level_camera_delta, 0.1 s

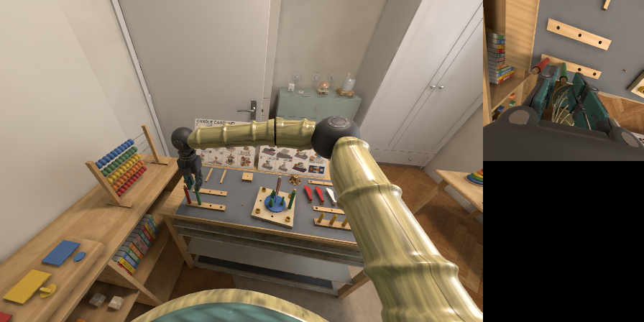R -210 525 510, -1 100 0, 99 1 -17, 29. Base. Camera 700, 0 61 79, 100 0 0

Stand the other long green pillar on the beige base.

R500520500500500499499 B500500500
